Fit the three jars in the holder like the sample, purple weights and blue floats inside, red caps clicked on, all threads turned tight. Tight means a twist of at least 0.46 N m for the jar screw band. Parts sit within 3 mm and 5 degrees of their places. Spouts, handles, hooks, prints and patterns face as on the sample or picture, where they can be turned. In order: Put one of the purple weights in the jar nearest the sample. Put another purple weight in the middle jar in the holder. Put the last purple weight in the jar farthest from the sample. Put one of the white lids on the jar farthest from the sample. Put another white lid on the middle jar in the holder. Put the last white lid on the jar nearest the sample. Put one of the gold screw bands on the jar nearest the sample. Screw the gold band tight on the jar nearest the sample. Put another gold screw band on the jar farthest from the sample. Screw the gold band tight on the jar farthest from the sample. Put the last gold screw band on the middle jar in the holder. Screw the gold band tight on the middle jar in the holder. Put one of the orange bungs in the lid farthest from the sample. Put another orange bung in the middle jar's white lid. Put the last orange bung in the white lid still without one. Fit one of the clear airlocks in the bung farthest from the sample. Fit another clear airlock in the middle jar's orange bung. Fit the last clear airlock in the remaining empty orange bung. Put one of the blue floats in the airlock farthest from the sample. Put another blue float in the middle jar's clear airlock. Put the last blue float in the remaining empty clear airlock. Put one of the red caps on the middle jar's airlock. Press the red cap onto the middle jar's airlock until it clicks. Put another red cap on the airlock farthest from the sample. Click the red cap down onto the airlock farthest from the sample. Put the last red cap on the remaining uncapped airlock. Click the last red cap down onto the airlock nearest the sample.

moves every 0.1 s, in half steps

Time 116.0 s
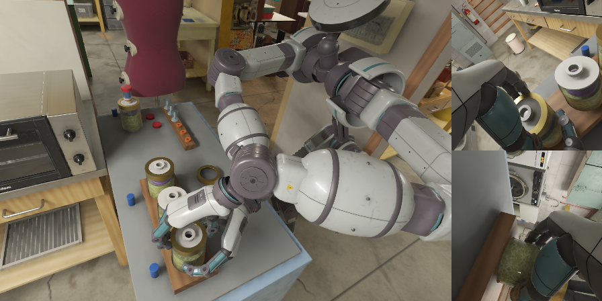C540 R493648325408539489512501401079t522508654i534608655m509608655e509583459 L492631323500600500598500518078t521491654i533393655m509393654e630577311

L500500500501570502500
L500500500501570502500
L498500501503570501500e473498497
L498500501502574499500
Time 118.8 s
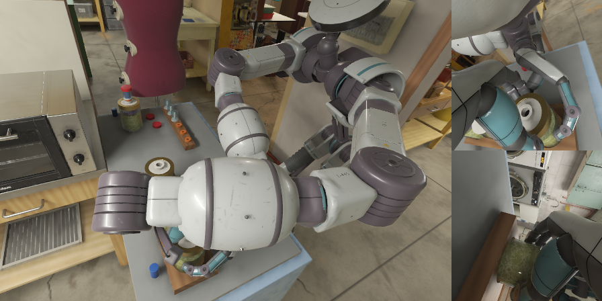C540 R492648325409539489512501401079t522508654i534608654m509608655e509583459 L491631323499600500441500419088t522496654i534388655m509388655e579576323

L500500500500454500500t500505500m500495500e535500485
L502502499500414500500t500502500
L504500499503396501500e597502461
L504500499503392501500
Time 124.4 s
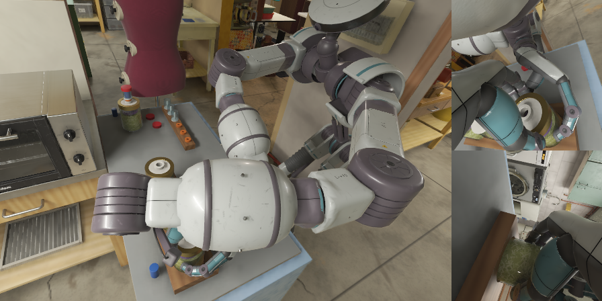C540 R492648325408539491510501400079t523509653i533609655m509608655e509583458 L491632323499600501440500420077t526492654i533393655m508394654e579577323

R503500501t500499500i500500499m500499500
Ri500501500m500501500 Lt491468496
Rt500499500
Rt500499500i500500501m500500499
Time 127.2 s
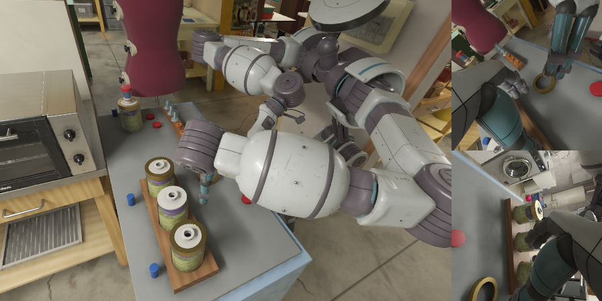C540 R520621393446583515472499404103t521496653i533620655m509619655e488577499 L496627364500600500521500402101t521503653i534381655m508381655e604576314

R462468598494522472500e476512605 L508536566501464502500
R455468596492520473500e479518615 L508536566501466502500
R450466594491520476500e485518619 L508532567503466501500
R443470592491522476500 L508534567503464501500
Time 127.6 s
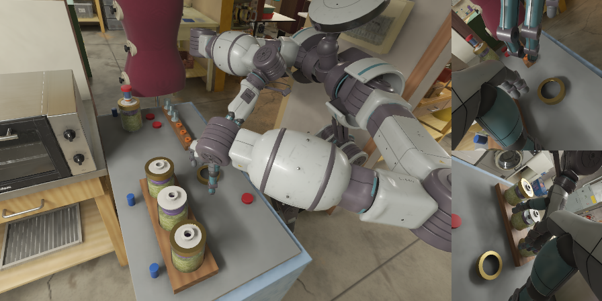C540 R511615414465592516458500409103t521496653i533620655m509619655e483581524 L497635378500600500545500411101t521503653i534381655m508381655e609578313

R437470588489522476500 L508534567501464502500
R431472584489520476500 L508536567501466502500
R425470579490518478500 L508534566501466502500e498496501
R422472576488518479500 L508534566501464502500e491492504
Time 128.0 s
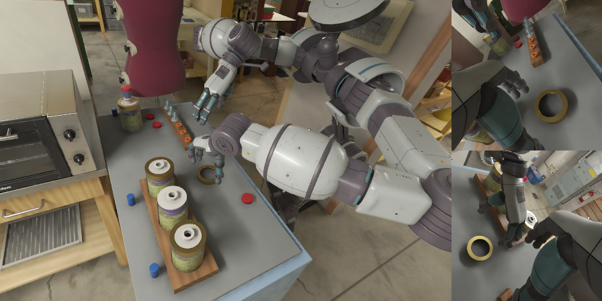C540 R497609431483598511446500416103t521496653i533620655m509619655e484585550 L499642392500600500567500426101t521503653i534381655m508381655e610577313

R421474573487516482500 L508536566501466502500
R422476566487516483500 L507536557501472502500
R428482557490514485500 L505534541500478500500
R440488544491512488500 L502522523501486502500
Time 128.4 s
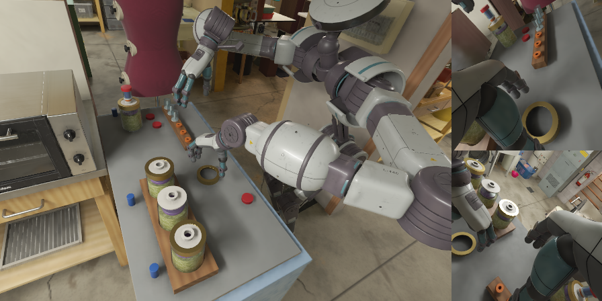C540 R481604444497600503437500423103t521496653i533620655m509619655e489588570 L500649404500600500580500441101t521503653i534381655m508381655e606578314

R453496533493508492500
R471500519496504495500
hold
L500500500
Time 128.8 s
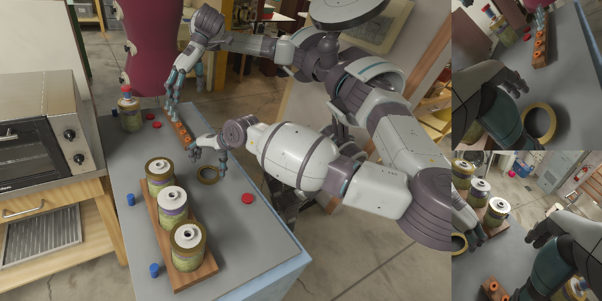C540 R476604448500600500435500424103t521496653i533620655m509619655e491590575 L500649404499600500581501441101t521503653i534381655m508381655e606578314

hold
Re496508495 Le499512498
L500510500499500498500
L502526499501500497500
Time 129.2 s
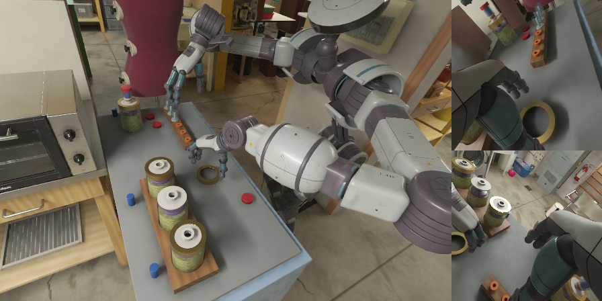C540 R476604448500600501435501424103t521496653i533620655m509619655e491591575 L500651404499600500581500441101t521503653i534381655m508381655e606580314

L501532497
R500502500 L504542499t500498500
L500534500t500495500i500503500m501504500
L500526500t500494500i500504500m501505500
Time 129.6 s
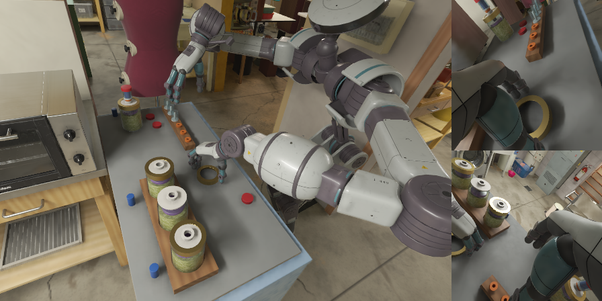C540 R476604448500600501435500424103t521496653i533620655m509619655e491591575 L500658404500600501581500441096t522500653i534383655m509383655e605583314

L500516500t500494500i500504500
Lt500494500i500504500m500505500
Lt500495500i500504500m500505500
Lt500495500i500504500m500505500
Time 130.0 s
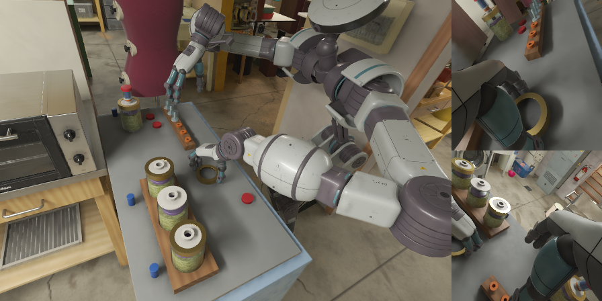C540 R476604448500600501435500424103t521496653i533620655m509619655e491591575 L500660404500600501581501441085t522493653i534388655m509388654e605584314

L499500498499500498500t500495500i500504500m500505500
Lt499500500i500504500m500505500
L500502500t500498500i499500500m500501500
Lt500487500i499504500m499505499
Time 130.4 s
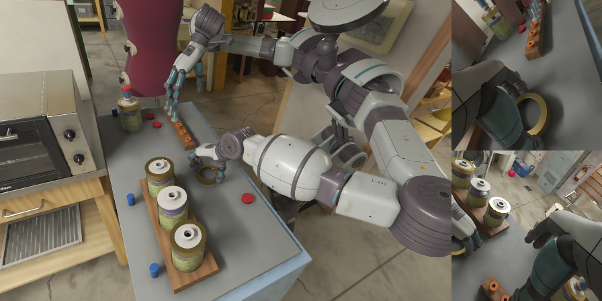C540 R476604448500600501435500424103t521496653i533620655m509619655e491591575 L500660404500600500581500441082t521493653i533390655m509390654e605584314

Lt501476499i499508500m499509499
Lt502472498i500513500m500512499
Lm500513499
Lt502473498i499515500m500515499
Lt501474497
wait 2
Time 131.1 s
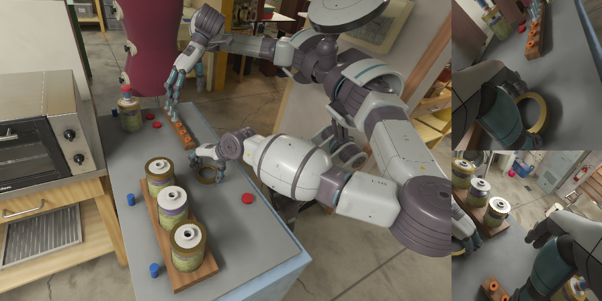C540 R476604448500600501435500424103t521496653i533620655m509619655e491591575 L500660404500600500581500441079t521489653i534391655m509390654e605584314

L500490500
L500476500
L499456498500498500500e503478501
L499438496500496500500
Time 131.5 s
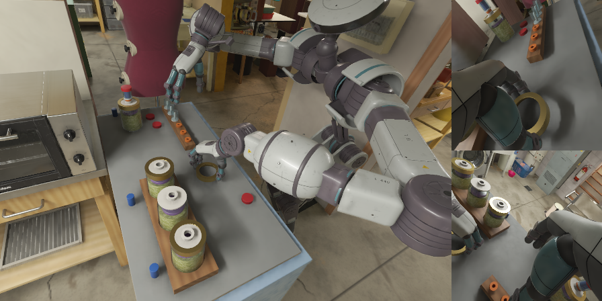C540 R476604448500600501435500424103t521496653i533620655m509619655e491591575 L500655404500600500581500442079t521490653i534391655m509390654e606582314

L493432488500486500500
L489440476499474498500
L486446469500466500500
L486454469500464500500
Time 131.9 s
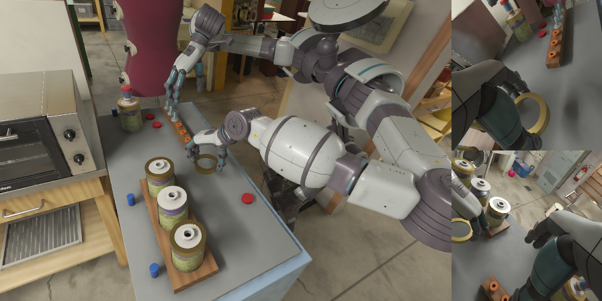C540 R476604448500600501435500424103t521496653i533620655m509619655e491590575 L499643400500600501588500453079t521490653i534391655m509390654e608578313

L486458469500464500500
L485458467498462501500e502482499
R516502496501498502500 L485460467498462501500e503478501
R537506490503496503500 L486460469498464501500
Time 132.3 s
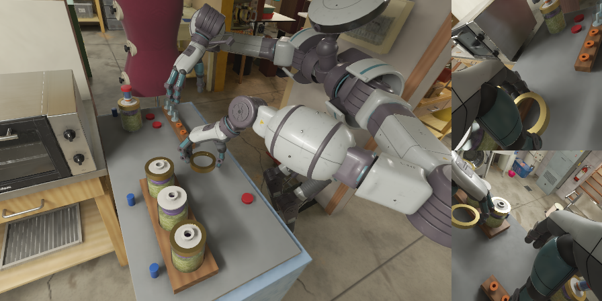C540 R477604447499600501435500424103t521496653i533620655m509619655e491591575 L495633392500600501599500483079t521490653i534391655m509390654e610574313

R560510484505492507500 L486460469498464501500
R580512479508488510500 L485464467498464501500
R593516475509484512500 L485472467500464500500
R602516470509482512500 L485476467500464500500
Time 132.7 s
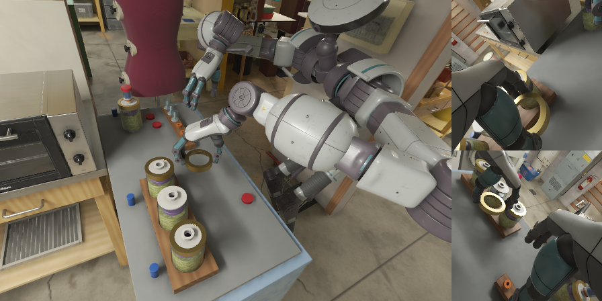C540 R490606444493600505440500420103t521496653i533620655m509619655e488589569 L493626386500600501600500507079t521490653i534391655m509390654e608572314

R606520464511480513500 L486480469497464499500t502473497e484482504
R607522460510480515500 L484484468497464499500
R607526455511478517500 L484486468498464501500
R604528452511476517500 L485490467498464501500
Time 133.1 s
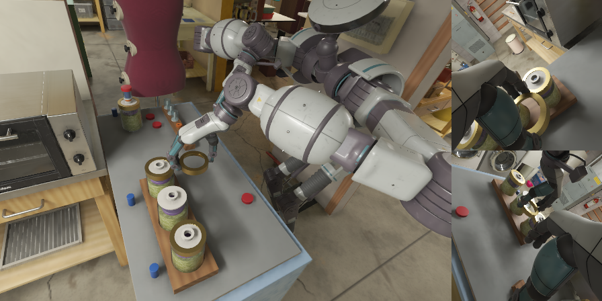C540 R513611437481598510453500412103t521496653i533620655m509619655e484586551 L489621379500600501594499534078t521490653i534391655m509390654e605569315

R595526445510474520500 L486492469500464500500
R584528440508472522500 L486494469500462500500
R573530438507472523500 L486494469497462499500e473488508
R557530436506472521500 L485494467497464499500e472484511
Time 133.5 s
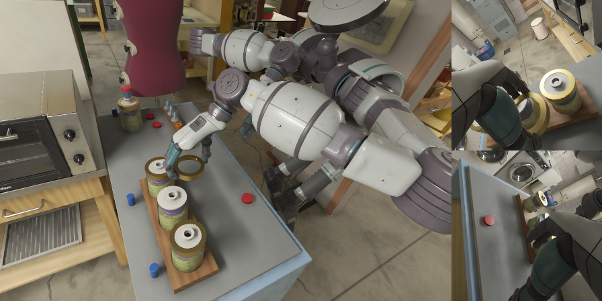C540 R533617423461591511474500404103t521496653i533620655m509619655e483581526 L486620371500600502578499562078t521490653i534391655m509390654e599568316

R540530436504472522500 L484494470498464501500e474484510
R526530433503472525500 L486498469498464501500
R510532430501472525500 L486500469497464499500
R494532427500472523500 L485500467499464498500
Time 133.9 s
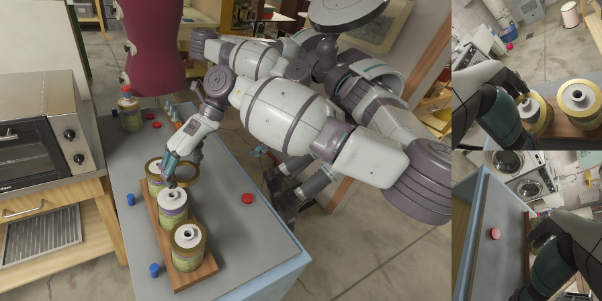C540 R539624408443582504494500400103t521496653i533620655m509619655e485579509 L483619364500600501559499581078t521490653i534391655m509390654e594566318

R476532424498470524500 L484500470500464500500
R460530421498470524500 L484500470498464501500
R445530422496472523500e499512503 L484500470498464501500e469492514
R432530423493474522500e497504510 L484502470500464500500e469490514
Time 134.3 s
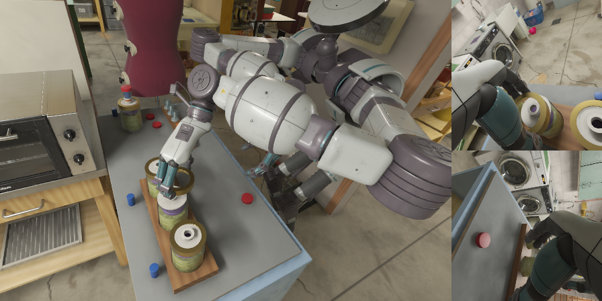C540 R531630391430570490515501401103t521496653i533620655m509619655e486578504 L480619357499600501534499594078t521490653i534391655m509390654e587565321

R423528426493474520500e499474513 L487504471499466498500
R417524429494476519500e500474511 L489508476497472499500
R413522434494478517500e494500519 L494508483498482501500
R410522438493478515500
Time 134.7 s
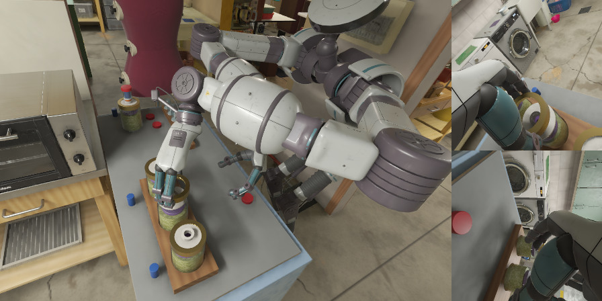C540 R514635374423559475531501405103t521496653i533620655m509620655e486575505 L478620352499600501514499599078t521490653i534391655m509390654e583564323

R412522443492482514500
R416514448492484512500
R431518460493486509500
R446520471495490508500e497538510
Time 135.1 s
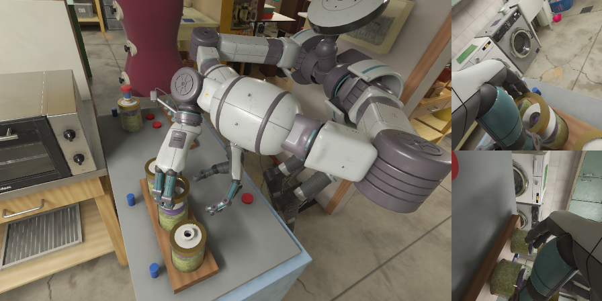C540 R499639363422551465541501409103t521496653i533620655m509620655e486579507 L478620351499600501514499599078t521490653i534391655m509390654e583565323

R467514485e498540507
R485504495498498501500e498522507
hold
hold
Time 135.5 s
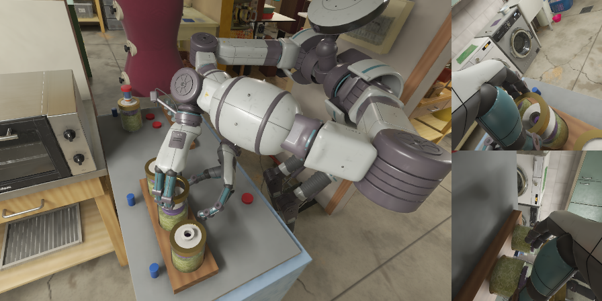C540 R494641360422548461545500411103t521496653i533620655m509620655e485584508 L478620351499600501514499599078t521490653i534391655m509390654e583565323

hold
hold
R485508495
R470514490
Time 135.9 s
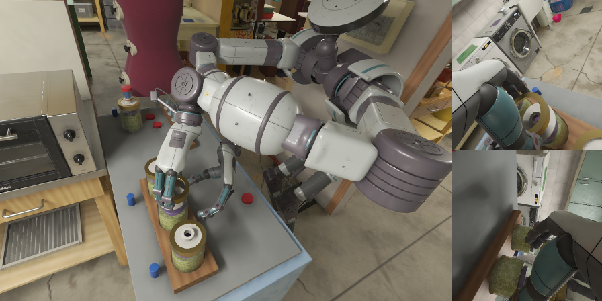C540 R493641360422548461545500411103t521496653i533620655m509620655e485585508 L478620351499600501514499599078t521490653i534391655m509390654e583565323

R460520485
R457524482e501520497
R456526480e502526495
R458524479500498500500t500501500i500499500m500499500e503522490
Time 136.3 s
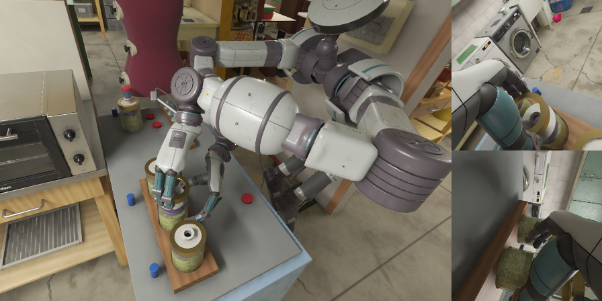C540 R484646356422548461545500411103t521496653i533620655m509620655e486588506 L478620351499600501514499599078t521490653i534391655m509390654e583564323

R466520483t500504500i500496500m500496500e503514490
R476516488e503510490
R487506494500500500500t500504500i500496500m500496500e501506497
Rt500504500i500496500m500496500 L500500500
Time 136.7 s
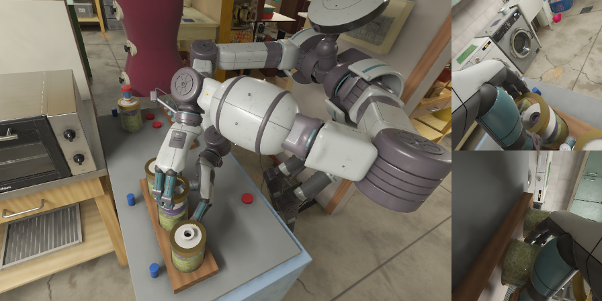C540 R478650353422549461545500411095t522500654i533616655m509616655e486591505 L478620351499600501514499599078t521490653i534391655m509390654e583565323

Ri500496500m500495500
Rt500503500i500496500m500495500
Rt500503500i500496500m500495500
Rt500503500i500496500m500495500
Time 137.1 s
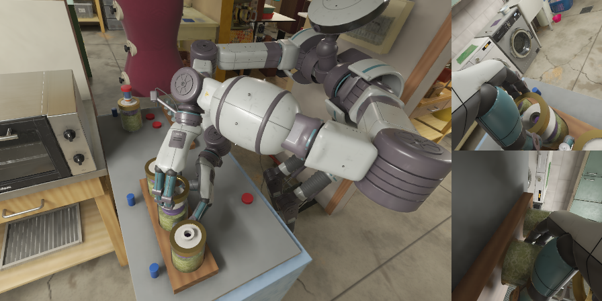C540 R478650353422549460545500411086t522504654i533611655m509610655e486591505 L478620351499600501514499599078t521490653i534391655m509390654e583565323

Rt500503500i501500500m500500499
Rt500503500
Rt500499500i500499500m500499500
Rt500509500i499493500m500493500 Lt503473497
